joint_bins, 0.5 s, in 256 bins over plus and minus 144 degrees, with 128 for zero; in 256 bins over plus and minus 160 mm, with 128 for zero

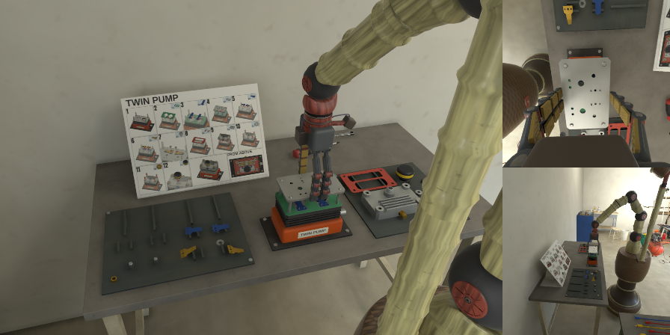R joints -18 -1 31 103 0 45 -78, 487 145 962, 1 0 -100, 99 11 1, 95. Torso joints 175. Base. Camera -275 417 1582, 80 -12 -59, -15 -99 0

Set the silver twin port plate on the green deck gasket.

128 129 129 128 128 127 128 164 128 128 128 128
